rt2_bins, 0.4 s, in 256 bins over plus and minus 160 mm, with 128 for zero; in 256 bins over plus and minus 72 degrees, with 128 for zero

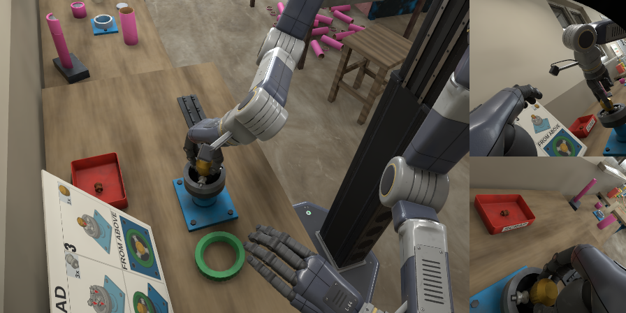R 428 -6 138, 1 0 -100, 48 -88 0, 28, tips 14 25 124, 24 68 125, 5 68 125, -11 43 56, -22 42 51. L 388 281 205, 32 -69 -65, -44 51 -74, 96, tips 15 26 114, 21 -121 115, 4 -121 116, -13 -121 112, -29 -118 92. Base. Camera 578 496 761, -26 -61 -75, -94 33 6

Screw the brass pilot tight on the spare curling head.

0 129 128 128 128 128 100 218 128 125 130 128 130 129 128 130 128 128 128 128 128 128 128 128 128 128 128 128 128 0 128 128 128 128 128 128 128 128 128 128 128 128 128 128 128 128 128 128
